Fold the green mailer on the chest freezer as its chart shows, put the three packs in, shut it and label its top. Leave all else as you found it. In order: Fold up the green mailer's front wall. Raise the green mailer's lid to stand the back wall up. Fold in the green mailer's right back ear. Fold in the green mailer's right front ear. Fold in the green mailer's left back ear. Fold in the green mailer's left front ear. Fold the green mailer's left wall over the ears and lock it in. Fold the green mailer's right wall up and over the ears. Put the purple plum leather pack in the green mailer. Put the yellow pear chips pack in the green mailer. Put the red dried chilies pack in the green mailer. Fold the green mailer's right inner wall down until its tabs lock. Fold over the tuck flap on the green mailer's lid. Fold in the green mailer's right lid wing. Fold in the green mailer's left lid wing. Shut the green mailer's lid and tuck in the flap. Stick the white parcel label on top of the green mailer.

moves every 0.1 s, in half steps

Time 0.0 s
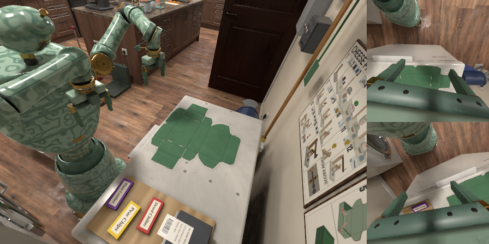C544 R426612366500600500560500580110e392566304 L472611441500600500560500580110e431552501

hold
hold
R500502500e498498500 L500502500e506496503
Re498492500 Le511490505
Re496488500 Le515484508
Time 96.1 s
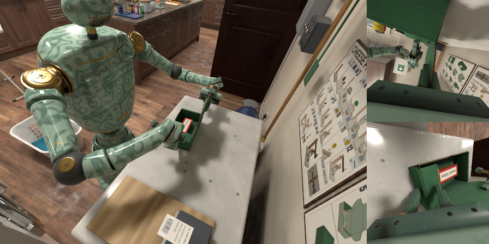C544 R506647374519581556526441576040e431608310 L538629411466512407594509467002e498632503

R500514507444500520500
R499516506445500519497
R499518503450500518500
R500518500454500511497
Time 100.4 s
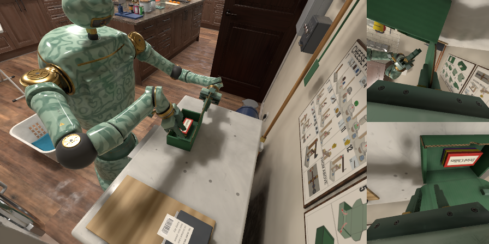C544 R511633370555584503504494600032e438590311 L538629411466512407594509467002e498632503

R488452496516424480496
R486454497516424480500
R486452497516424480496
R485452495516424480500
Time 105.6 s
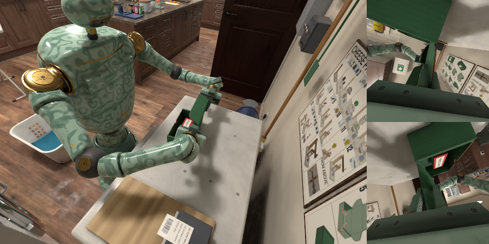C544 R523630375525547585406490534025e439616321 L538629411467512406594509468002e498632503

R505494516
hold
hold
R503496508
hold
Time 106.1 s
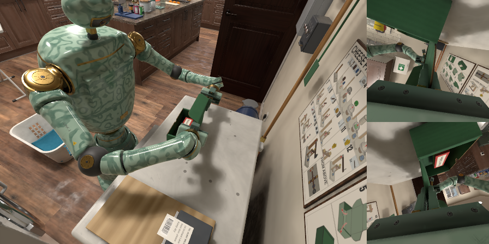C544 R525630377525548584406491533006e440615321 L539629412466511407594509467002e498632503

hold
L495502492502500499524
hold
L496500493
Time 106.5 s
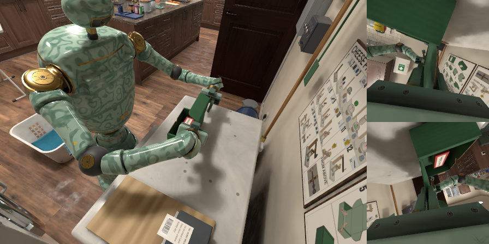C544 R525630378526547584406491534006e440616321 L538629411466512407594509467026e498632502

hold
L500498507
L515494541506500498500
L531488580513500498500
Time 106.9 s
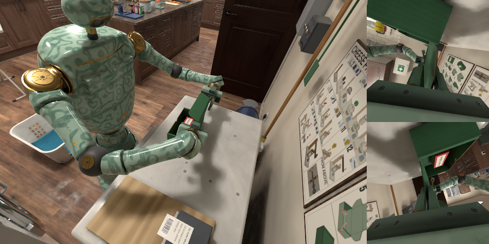C544 R525630378526547584406491534006e440616321 L540628416466515407594509467026e498631505

L537484600515500497500
L540486594512502497474e511466531
L543500548508502497500e518480488
L545512499e525496450
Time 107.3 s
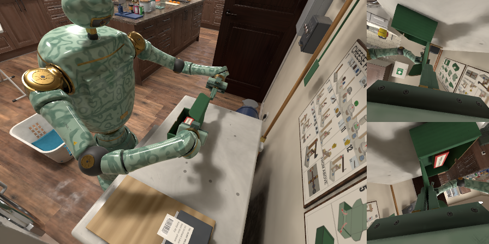C544 R525629378526547584406491534006e440616321 L549627431466522409594510467000e501624510

L516516459498500501500e511518443
L483512442492500503500e492534462
L456502466491498504500
L445494503491498504500
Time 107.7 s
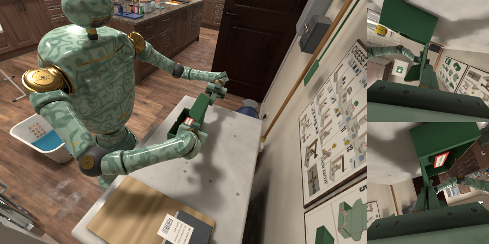C544 R525630378525547584406491534006e440616321 L545629423466517407594511468000e500629503

L439492513489498502500
L441492501488500503500
L445494478489500505500
L454494463489500505500
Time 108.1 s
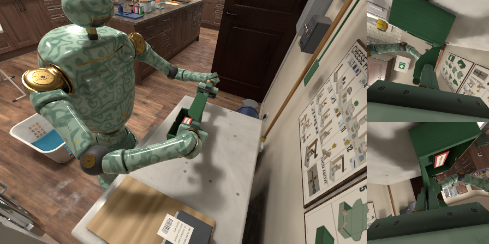C544 R524629378523547585405491531006e441615322 L534628422467509406594511468000e492635510

L467496460
L479498461
R501500502499506498500 L491500461
R495498503498502489500 L495500467499502496500
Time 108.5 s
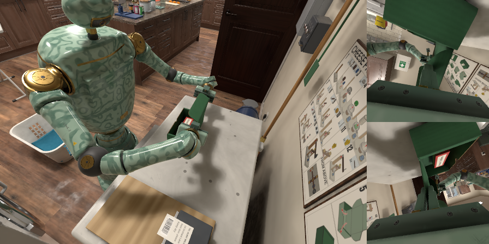C544 R525629378526548584406491534006e440616321 L531628415467507406594511468000e490639506

R482500509489500469500 L482506490497502478500
R472502511484500450500 L468510516497500459500
R467502512483500449500 L465512527499498455500
R473504510485500455500e451532487 L474514526505498461500
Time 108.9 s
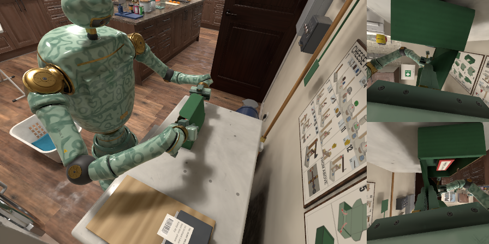C544 R519630380542545578410527533006e430623318 L525630417470516406594485468000e486641509

R479510509487500461500 L484518523509496466500
R478512507487498461500 L484520520511496466500
R478512507487498461500 L485520517511494466500
R480512506487498461500 L487518516510492465500
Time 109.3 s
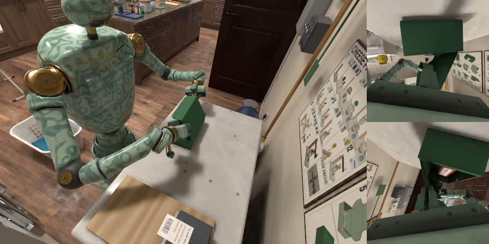C544 R516632381553540574420552530006e421630317 L522634420478529407589466469000e481641515

R483514506489500464500 L491518515510490467500
R486512504490500471500 L497514521511490473517
R492508503494500483500 L511494546510494489500
L522470567508498505532
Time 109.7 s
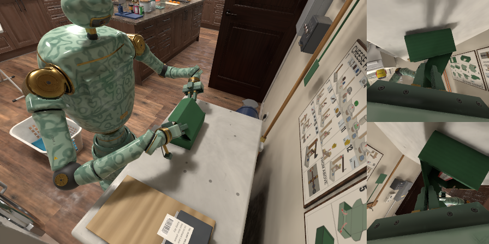C544 R513634382561534572433570525006e414636319 L523635428490539409584454471030e476640521

L517452548516500525500
R498500501 L506444513526500543515
L496440491531500551500
L494438487532498553515
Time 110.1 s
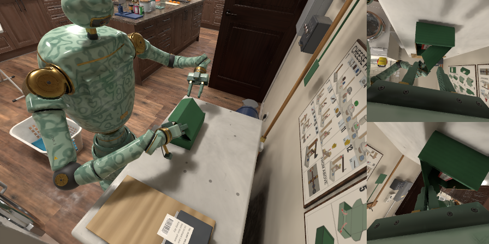C544 R513635382561534572432569525006e414636318 L523624431476551417593488466060e489624527

L494436487532498553500
L494440487531498551500
L496460491519498533500
R500498500501500497500
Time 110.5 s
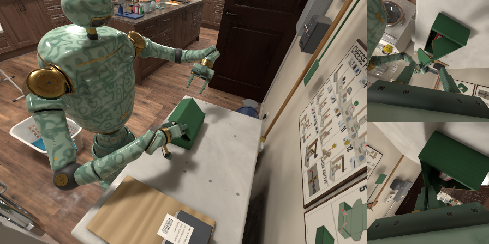C544 R513635382561534572432569525006e414636319 L523614429462555426592522468062e501612521

L497496499
hold
L497502495
L490514473500502500500
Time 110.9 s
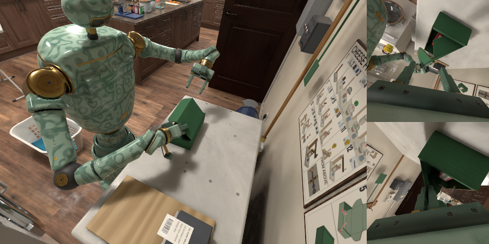C544 R513635382561534572432570525006e414636319 L522614428462555426592522468062e501612520

L480526451500504500500
L477532439500506500500
L477534439500506500497e509536451
L478530445498504497500e503534457
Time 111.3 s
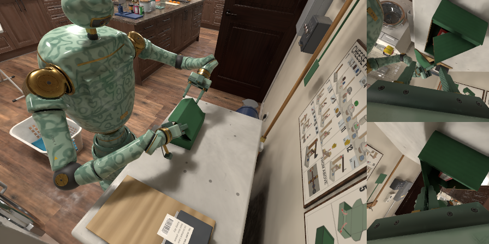C544 R513635382561534572433570525006e414636319 L518621415458555428591522464059e503618511

L482528454497502492492e498530468
L489520472492502481500
R498500501 L495516489486500468491
R497502502500500493500 L498516497480500455500
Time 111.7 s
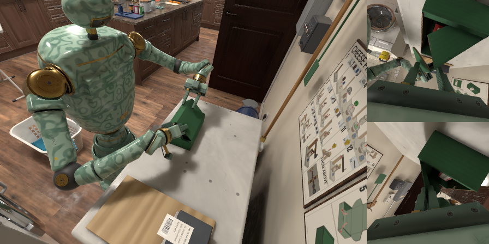C544 R513635382561534571433570524006e414636318 L516626410467556424593503463042e502624508

R493502504497500485500 L497518502476500444493
R492504505496500479500 L495520503474500438500
R490508507494500476500 L495522503475500440496e435558521
R490510507491498472500 L492524503479500449500e432556513
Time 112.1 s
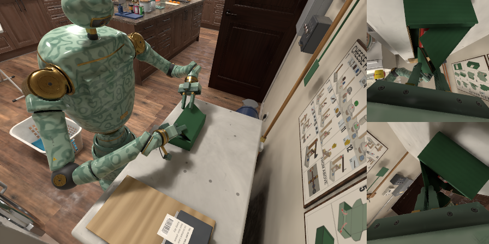C544 R512637382566528569445581520006e410639320 L515630410490551414584458465032e491634513

R490514507490498471500 L491526504485498462500e438546512
R490514507490498471500 L489526505491498475500e452534510
R491514504491498475513 L489524505e467522507
R495508503495498484500 L492514503500500500500
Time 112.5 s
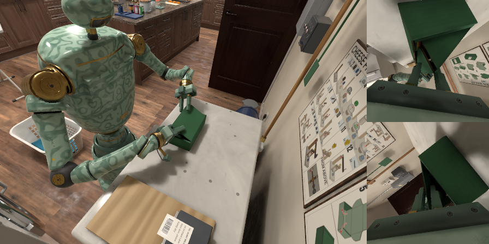C544 R510640383571521568461591512019e404644324 L513635411498546411577444469032e480642515

R491500497 L496506501502500506504
R464486466 L496502501503500508500
R434474428501500497500 L497502502505500511506
R424472406499502496500 L491510504509500518500
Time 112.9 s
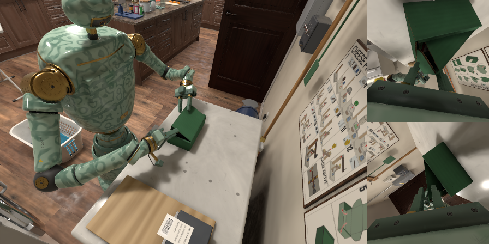C544 R501636373571519568463592512019e396642319 L512636411495548413581450468043e481641516

R432478399496504493500 L484518505512500526511
R444484393493504490500 L484522508514502532500
R453488385491504487500 L484522508515502538506
R456490381491506487500 L487520506516500535500
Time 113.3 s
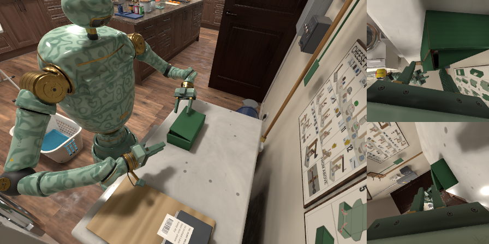C544 R489633350575517564471595508019e378634312 L509640413482553417590474464060e485637517

R455492379491508487500 L489520505514500529500
R455492379490508485500 L492518503509500518500
R456492381490506485500 L498514501
R457490380490506485500e483508514 L498502501501500502500
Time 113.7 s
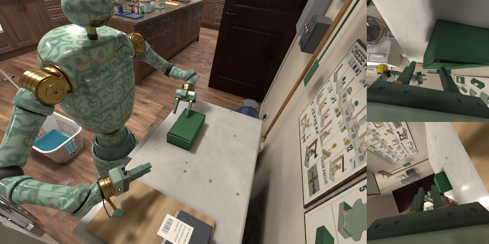C544 R480631324579513559482598503019e368632313 L508643413477555420592486463060e487636516

R457490380491508487500e498520518 L503488498503500501477
R460494383491508487500e516526518 L527464487511500502500
R467498388492506488503e533522510 L554450477520500506460
R486506394493504490500e555518500 L580454465529500507463
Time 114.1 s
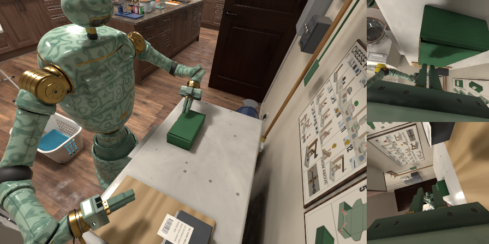C544 R472630300583509555491600497022e370636316 L516636410475563426592493462000e495630511

R505514406496504493500e570510490 L589468461533498507500
R526522419497502495500e587502486 L560482475523498502500
R545528430498502497506e599490483 L521492491
R557534437e609478481 L501498502
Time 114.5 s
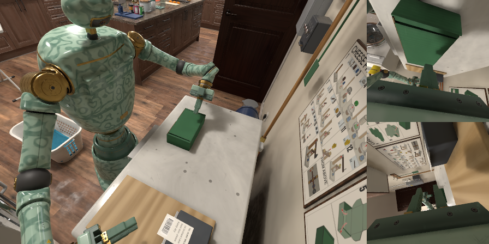C544 R479635283584506554495600496028e388636313 L526632405474571435593500462000e507621499

R559534445e610464478
R540524467e572470486
R515508490499500503500e526488495
Re502498499
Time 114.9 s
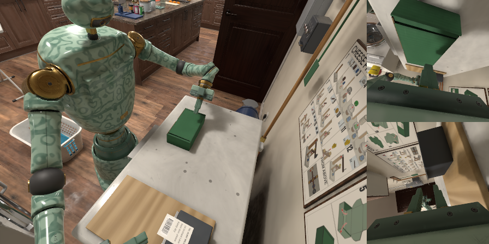C544 R485639277584507554495600496028e403631310 L526632405474571435593500462000e507621499

hold
hold
hold
hold
R517500511
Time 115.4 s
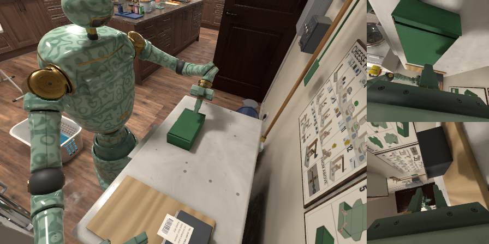C544 R485639276584507553494600496028e403631310 L526632405474571435593499462000e507621499

R533502521
R538502525
R530502521
R526502519
